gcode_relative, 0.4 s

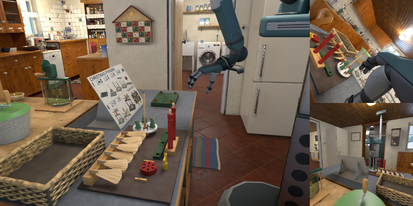R 352 272 210, 34 20 -92, 63 68 38, 75, tips 15 1 125, 24 92 126, 6 91 125. Base. Camera -15 1165 479, 54 -77 -34, -83 -56 -3

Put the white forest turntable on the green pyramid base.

G91 G1 X50.7 Y61.1 Z35.8 A-6.7 B-1.0 C5.9 S47.7
M100 (thumb) 0.0 13.5 0.1
M100 (index) 0.0 -12.0 0.0
M100 (middle) 0.0 -10.6 0.1
